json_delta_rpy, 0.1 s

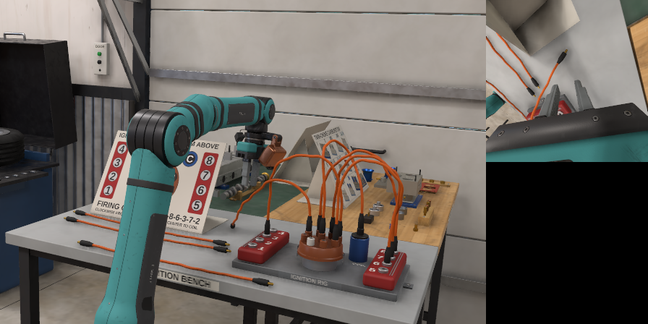R 735 37 158, -14 2 -99, 96 -23 -14, 30. Base. Camera -795 -722 539, 87 45 -18, 46 -88 5

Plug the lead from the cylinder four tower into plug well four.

{"arm": {"position": {"x": 7.2, "y": 4.5, "z": -8.6}, "rotation": {"roll": 0.3, "pitch": -0.1, "yaw": -2.3}}}
